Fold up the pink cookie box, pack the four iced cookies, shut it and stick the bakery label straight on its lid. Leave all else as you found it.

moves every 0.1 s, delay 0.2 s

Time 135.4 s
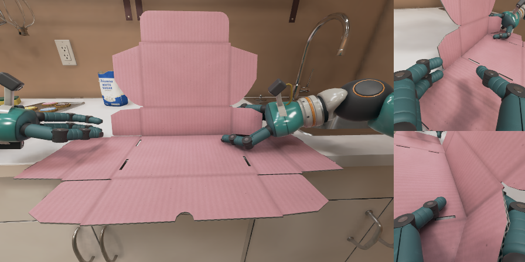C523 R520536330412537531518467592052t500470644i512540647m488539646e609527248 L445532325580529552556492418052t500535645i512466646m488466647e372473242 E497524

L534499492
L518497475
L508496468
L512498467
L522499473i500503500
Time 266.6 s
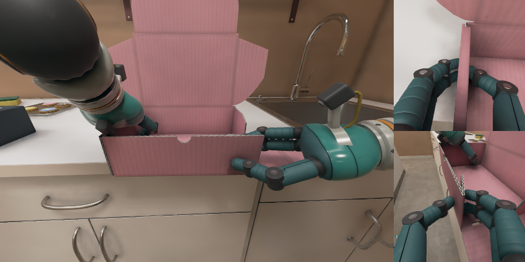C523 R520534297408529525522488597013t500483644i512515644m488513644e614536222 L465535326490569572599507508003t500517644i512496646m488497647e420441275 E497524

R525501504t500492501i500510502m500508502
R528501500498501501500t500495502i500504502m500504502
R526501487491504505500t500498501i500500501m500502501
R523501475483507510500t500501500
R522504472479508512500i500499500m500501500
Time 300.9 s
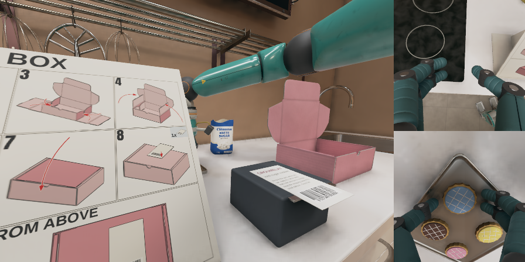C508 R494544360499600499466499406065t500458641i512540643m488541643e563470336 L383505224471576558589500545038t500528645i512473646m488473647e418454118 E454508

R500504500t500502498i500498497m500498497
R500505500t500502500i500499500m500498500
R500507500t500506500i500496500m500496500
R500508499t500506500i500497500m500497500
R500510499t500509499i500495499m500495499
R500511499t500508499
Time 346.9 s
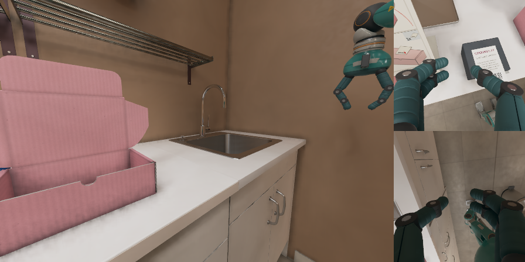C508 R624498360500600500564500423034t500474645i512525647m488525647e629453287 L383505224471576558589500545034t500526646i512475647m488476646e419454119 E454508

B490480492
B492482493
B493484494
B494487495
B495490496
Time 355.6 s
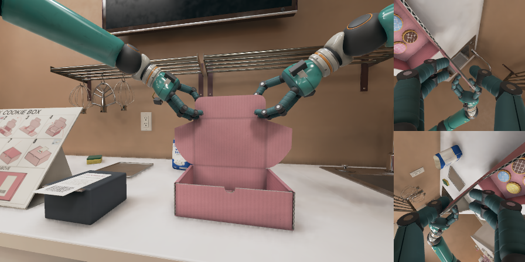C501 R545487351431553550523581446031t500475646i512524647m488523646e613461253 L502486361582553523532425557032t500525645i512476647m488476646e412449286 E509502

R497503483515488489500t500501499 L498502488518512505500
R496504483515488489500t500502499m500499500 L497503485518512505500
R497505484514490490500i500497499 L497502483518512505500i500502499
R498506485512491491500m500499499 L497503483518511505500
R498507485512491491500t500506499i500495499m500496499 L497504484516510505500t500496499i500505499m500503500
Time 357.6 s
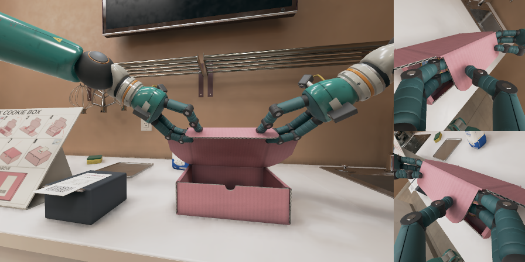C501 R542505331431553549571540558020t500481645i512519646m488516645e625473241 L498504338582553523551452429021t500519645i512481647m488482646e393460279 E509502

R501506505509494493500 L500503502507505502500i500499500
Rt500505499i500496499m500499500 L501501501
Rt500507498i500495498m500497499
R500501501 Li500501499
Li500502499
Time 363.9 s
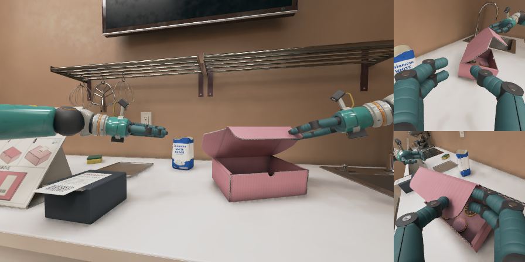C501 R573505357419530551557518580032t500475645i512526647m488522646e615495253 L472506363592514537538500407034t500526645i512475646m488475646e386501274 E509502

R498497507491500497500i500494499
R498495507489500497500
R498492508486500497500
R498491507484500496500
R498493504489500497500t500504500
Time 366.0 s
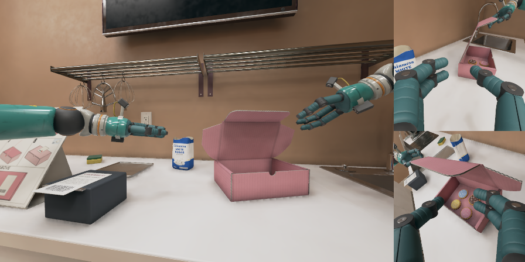C501 R584494356422548540559536572047t500467645i512530647m488531646e608478261 L472506363592514537538500407034t500526645i512475646m488475646e386501274 E509502

R507500485t500507499i500494499m500494499
Rt500498501i500502500m500502500
R499501501500500500500t500498501
Rm500503501
hold
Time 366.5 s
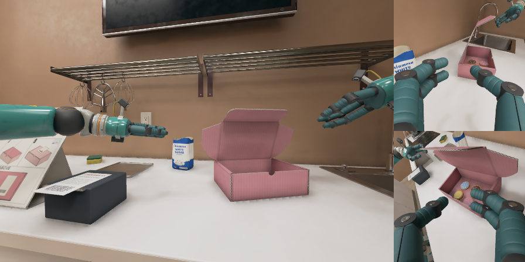C501 R589494347422548540559536572035t500473645i512526646m488526646e617480253 L472506363592514537538500407034t500526645i512475646m488475646e386501274 E509502

R496503499502497495500t500501500e499494501
R489509499505491485500t500510498i500494499m500493499
R484513499507487478500t500503500i500497501m500496500
R482516499507486477500i500499500m500499500
R483515499508486477500t500511497i500492498m500491498
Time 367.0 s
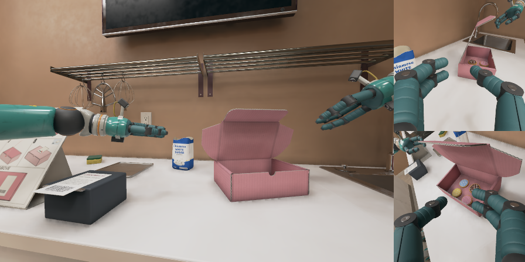C501 R587497347426557536557524579032t500476645i512525646m488525646e615477254 L472506363592514537538500407034t500526645i512475646m488475646e386501274 E509502

R483515498508486476500t500500501i500498500m500499500
R483516498508486476500t500506498i500495499m500495499
R483516498508486476500t500494501i500502501m500503501
R482516498508486476500t500496501i500502501
R482515498508486477500
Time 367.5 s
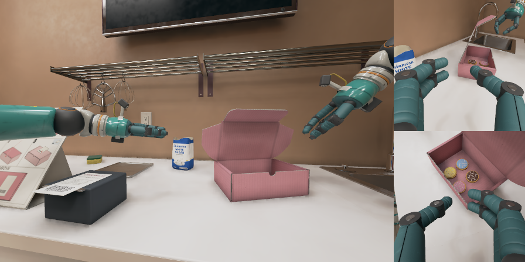C501 R578507346448580529537490592023t500481644i512520646m488520646e614474255 L472506363592514537538500407034t500526645i512475646m488475646e386501274 E509502

R482515498508486477500
R482516498507486476500
R484515499507486477500
R486514500508486477500
R488522504506490483500
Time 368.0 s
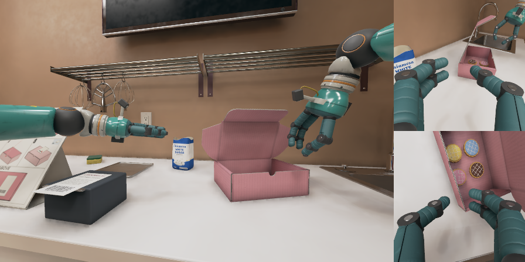C501 R569516344479592532502468595029t500476646i512523647m488523647e610470258 L472506363592514537538500407034t500526645i512475646m488475646e386501274 E509502

R489536511503495492500
R493539513500499498500
R496527510
R499516505
R499512503
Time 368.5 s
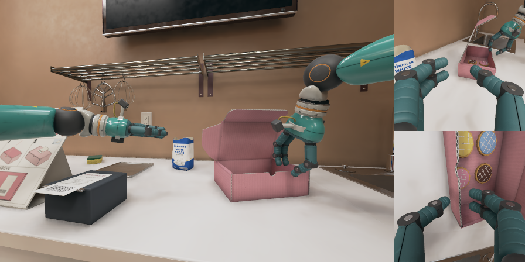C501 R564531349494593536484463591029t500476646i512523647m488523647e605476263 L472506363592514537538500407034t500526645i512475646m488475646e386501274 E509502

R500510502t500505500i500495500m500495500
R500505502
Rt500505500i500495500m500495500
Rt500505500i500495500m500495500
Rt500505500i500495500m500495500
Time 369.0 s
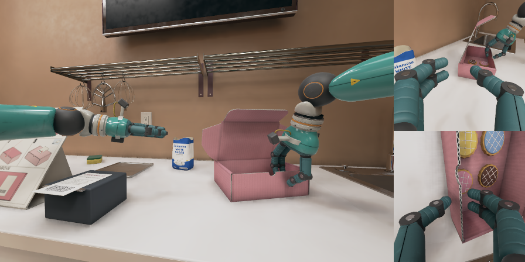C501 R564536350494593537484463591022t500480646i512519647m488519647e604478264 L472506363592514537538500407034t500526645i512475646m488475646e386501274 E509502

Rt500505500i500495500m500495500
Rt500501500i500495500m500495500
R500500500t500499500i500495500m500495500
Ri500495500m500495500
Ri500495500m500495500
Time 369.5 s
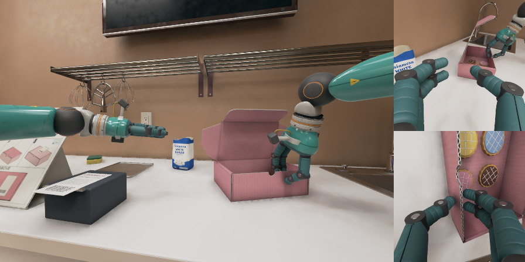C501 R564536350494593537484463591010t500485646i512512647m488512647e604478264 L472506363592514537538500407034t500526645i512475646m488475646e386501274 E509502

Ri500495500m500495500
Rt500505499i500497499m500498499
Rt500515494i500490495m500491495
Rt500506500i500498500m500498500
Rt500508497i500493498m500494498
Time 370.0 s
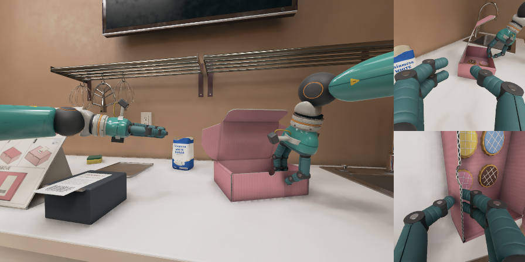C501 R564536350494593537484463591003t500486645i512505646m488506646e604478264 L472506363592514537538500407034t500526645i512475646m488475646e386501274 E509502

Rt500519490i500484492m500484492
Rt500529481i500475485m500475486
Rm500476486
Rt500528482i500475485m500475486
hold
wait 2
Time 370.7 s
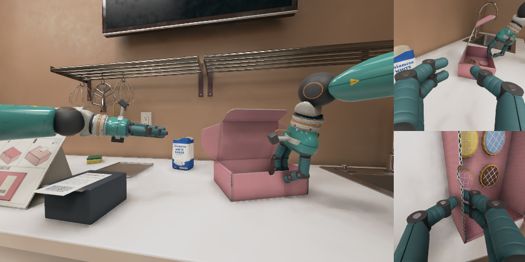C501 R564536350494593537484463591000t500490644i512504646m488504646e604478264 L472506363592514537538500407034t500526645i512475646m488475646e386501274 E509502

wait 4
R500499499
hold
R500499500
hold
hold
R493500493500502500500
R486500486500504500500
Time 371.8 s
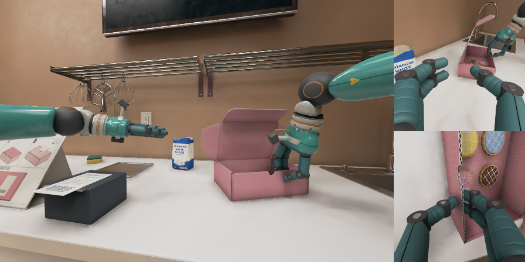C501 R564535350494593537484463591000t500490644i512504646m488504646e604478264 L472506363592514537538500407034t500526645i512475646m488475646e386501274 E509502

R483499484501505500500
R483499484501505500500e502493499
R483500484500505500500t500527484m500475485
R483500484500505501500
R483499484500505501500
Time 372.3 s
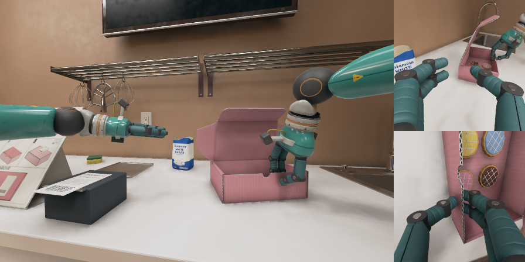C501 R558535344497593537490462592000t500490644i512504646m488504646e605476263 L472506363592514537538500407034t500526645i512475646m488475646e386501274 E509502

R483499484500505500500
R482499484500504500500
R482499484500504500500
R483499485500505500500
R483500485500505500500
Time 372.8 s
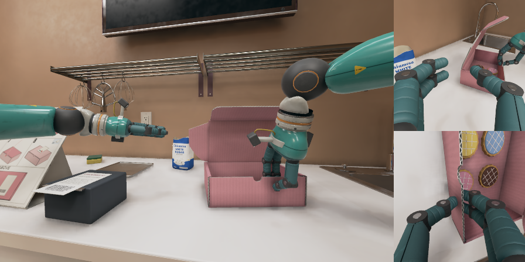C501 R548535334500593537499463593000t500490644i512504646m488504646e603474264 L472506363592514537538500407034t500526645i512475646m488475646e386501274 E509502

R482500485500505501500
R482500484500505501500
R483499484500505500500
R482499485500505500500
R482499485501505500500
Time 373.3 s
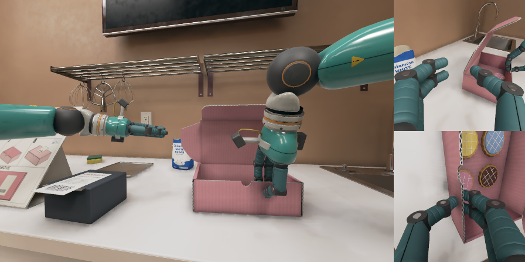C501 R538535326503593537508463593000t500490644i512504646m488504646e599473267 L472506363592514537538500407034t500526645i512475646m488475646e386501274 E509502

R484499486501504500500t500521489i500480489m500480489
R490500491500502500500t500507497i500493497m500493497
R496500497t500499500i500501500m500501500
Rt500498500i500502500m500502500
Rt500498500i500503500m500503500
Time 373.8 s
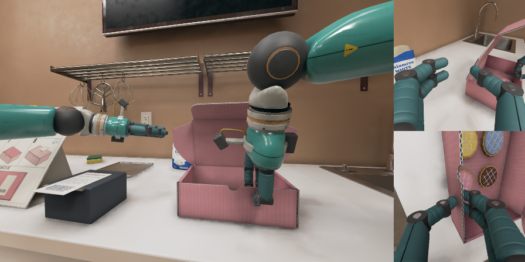C501 R531535320506593537514463592000t500489645i512505646m488504646e596473269 L472506363592514537538500407034t500526645i512475646m488475646e386501274 E509502

Rt500497499i500504499m500504499
Rt500487500i500515500m500515500
Rt500487500i500515500m500515500
Rt500492501m500512501
Rt500499500
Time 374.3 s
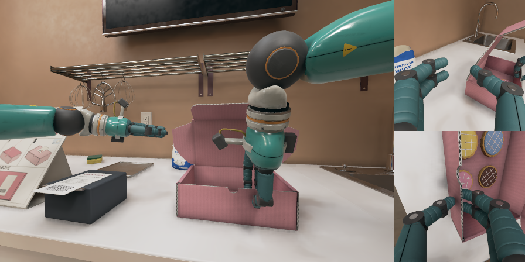C501 R531535320506593537514462592018t500479645i512514646m488514646e596473269 L472506363592514537538500407034t500526645i512475646m488475646e386501274 E509502

hold
Rt500501500i500501500
Rm500501500
hold
R500499500
R500494498
R499487495
R499478491
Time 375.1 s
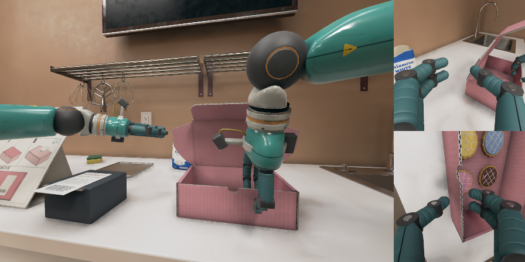C501 R531535320506593537514463592030t500476645i512523646m488523647e596473269 L472506363592514537538500407034t500526645i512475646m488475646e386501274 E509502

R498471488
R498468487
R498470488
R499482492
hold
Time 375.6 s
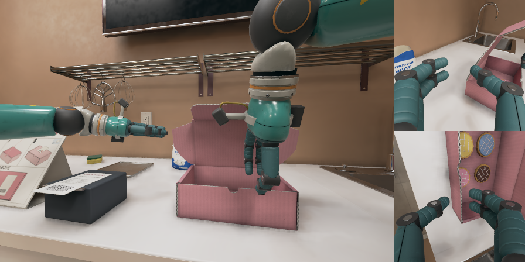C501 R530522314506593537514462592030t500476645i512523646m488523647e597465267 L472506363592514537538500407034t500526645i512475646m488475646e386501274 E509502

R500500500
hold
R502499501500501502500t500498500i500502500m500502500
R513499504501507510500
R525498508503513519500i500502500
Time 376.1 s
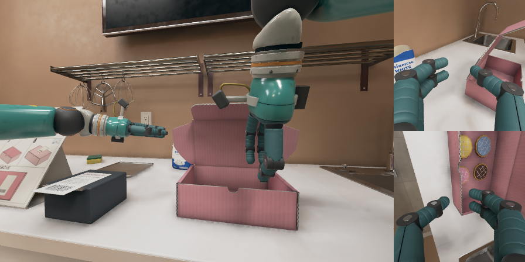C501 R530518313506593537515463592030t500476645i512523646m488523647e597464266 L472506363592514537538500407034t500526645i512475646m488475646e386501274 E509502

R532498510504515524500
R532497510504515525500e543512463
R531497511503515525500e538511462
R530497510504515524500e533511462
R531499510504516524500
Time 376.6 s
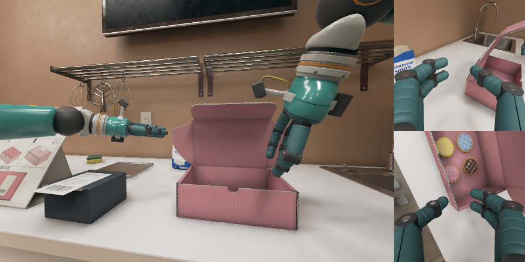C501 R543517317481588543548470582034t500474645i512525646m488525647e618470250 L472506363592514537538500407034t500526645i512475646m488475646e386501274 E509502

R531499510503516525500
R529498509504514525500
R527497508504511523500
R526496508505500517500
R526494509506488511500e508518482
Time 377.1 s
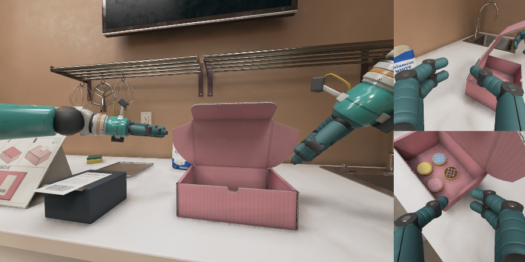C501 R558516323458571557577495563034t500474645i512525646m488525647e631476231 L472505363592514537538500407034t500526645i512475646m488475646e386500274 E509502

R527493511508483509500e504533491 L500500499500501500500
R527493512510481511500e499542499 L500501497500503500500
R526493513513483514500e495544504 L500502495500504500500e503507500
R521491514516490519500 L500500495500505500500e504508500
R514494516516496521500 L501501494500505500500e504507501
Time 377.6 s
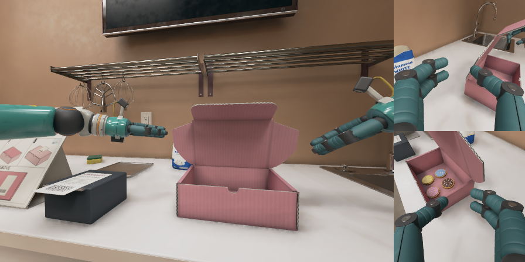C501 R572511329431550553561501579034t500474645i512525646m488525647e632492227 L472506362593514535535500406034t500526645i512475646m488475646e386502274 E509502

R506496521514499518500 L501501494500505500500e503506501
R500496523510501513500 L500501495500504500500e503505501
R497498515505501507500 L499501497500503500500
R498499505
hold
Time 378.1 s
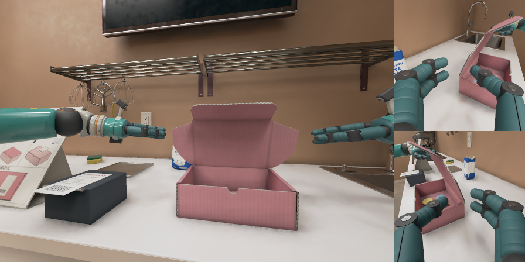C501 R576507339419515556557500582034t500474645i512525646m488525647e625509232 L473507359595514527527500404034t500526645i512475646m488475646e388505274 E509502

hold
hold
hold
Re502495500
R500499500e505488500
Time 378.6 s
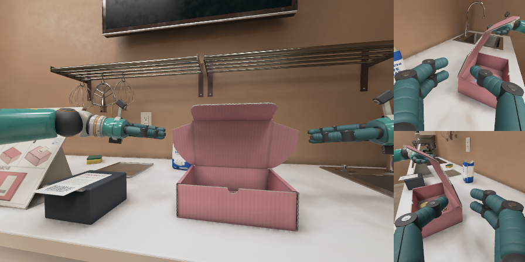C501 R576507339419514556557500582034t500474645i512525646m488525647e625510232 L473507359595514526527500404034t500526645i512475646m488475646e388505275 E509502

R500499500500499500500e506483500
R499500500e506482500
Re505482500
hold
hold
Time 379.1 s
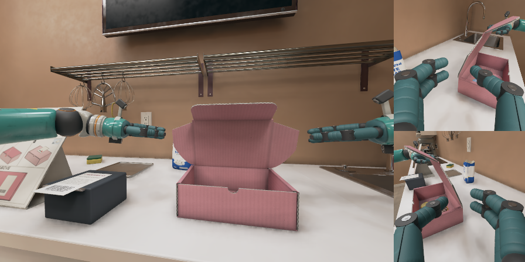C501 R576507339418514556556500583034t500474645i512525646m488525647e628502232 L473506359595514526527500404034t500526645i512475646m488475646e388505275 E509502

hold
hold
hold
R491499502 L509500498
R483499504e497506504 L518500497
R479500505e495510506 L522500496
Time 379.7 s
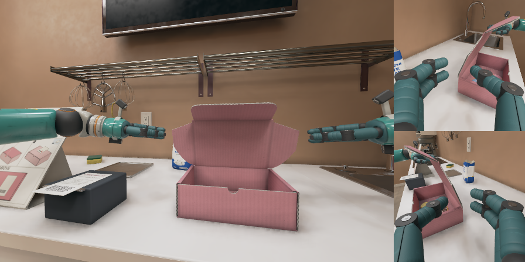C501 R576507339418514556556500583034t500474645i512525646m488525647e628501232 L473507359595514527527500404034t500526645i512475646m488475646e388505275 E509502

R481500505500501500500t500503500i500496500m500495500e494510506 L519501496t500497500i500504500m500504500
R485498504t500504500i500495500e494507504 L515499496t500496500
R490499502t500504500m500494500e495506504 L511500497i500504500m500504500
R492501502t500504500i500495500m500494500e496506504 L509500499t500496500i500504500m500504500
R492501503t500504500i500495500m500494500e497505504 L509500499t500496500i500504500m500504500
